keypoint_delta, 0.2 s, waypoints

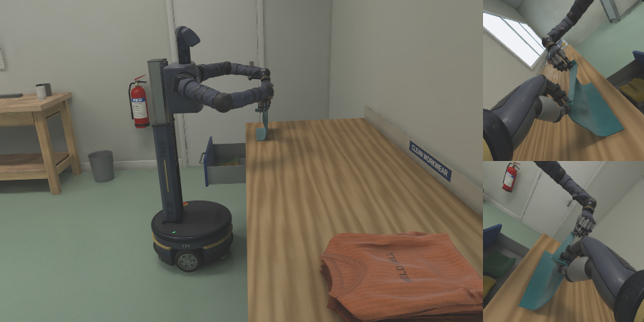R 89 512 2259, -8 92 39, 1 -39 92, 0, tips 16 43 123, 21 57 125, 4 55 124, -13 52 121, -28 53 109. L 129 496 2485, 3 92 -38, 1 38 92, 3, tips 15 -40 123, 21 -60 125, 4 -56 124, -12 -53 122, -28 -55 109. Base. Camera 1490, -2 34 94, 100 4 0

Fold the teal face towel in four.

R532522503517504493517506493t501513495i499492496m500498499r500501500l500500500 L528527497509500502509504510t501497499i500505499m500501500r500500500l500499500 B500500500
